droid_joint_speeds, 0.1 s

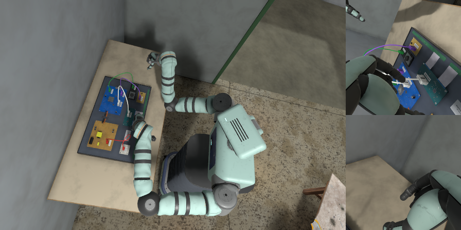R joints 62 12 36 114 32 -158 99, 521 -434 1042, 36 9 -93, 25 -97 0, 27, tips 13 12 104, 13 67 105, 5 37 62. L joints 93 34 -65 95 92 -65 6, 523 -87 975, 35 -1 -93, -3 100 -3, 37, tips 13 -5 105, 13 -73 105, 6 -36 62. Torso joints 195. Base. Camera 477 316 1960, -13 -45 -88, -97 -13 21

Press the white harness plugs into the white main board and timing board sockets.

done
